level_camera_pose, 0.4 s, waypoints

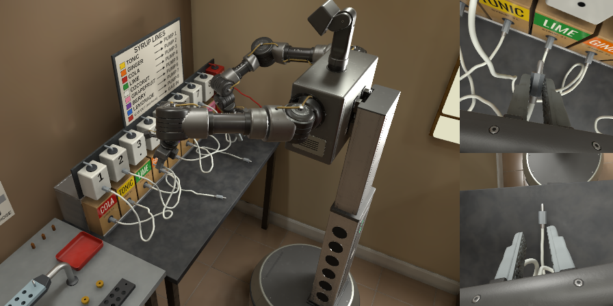R 69 1155 1588, 39 91 -13, -31 0 -95, 28. L -262 1067 1271, -34 93 13, 35 0 94, 17. Camera 1295, 1 62 78, 100 -1 0
R517789647539591487469500405028 L435767568466593513535500594017

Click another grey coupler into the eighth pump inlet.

R521800644537591479452500412028 L422765579467593518546500589000
